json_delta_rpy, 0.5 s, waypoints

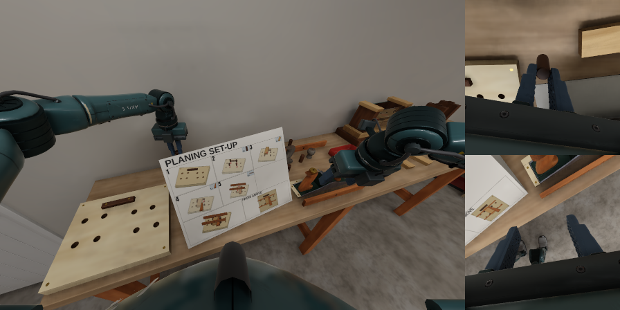R 387 -285 225, 31 0 -95, 0 -100 0, 64. L 591 225 155, -1 0 -100, 5 -100 0, 17. Base. Head 0 41. Camera 114 0 556, 75 0 -66, 0 -100 0

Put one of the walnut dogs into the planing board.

{"right": {"position": {"x": 56.1, "y": 3.0, "z": -28.0}, "rotation": {"roll": 0.0, "pitch": -12.5, "yaw": 0.1}, "grip": 0.41}, "left": {"position": {"x": -70.7, "y": 77.7, "z": 23.2}, "rotation": {"roll": 0.1, "pitch": 0.1, "yaw": 5.0}, "grip": 0.00}}
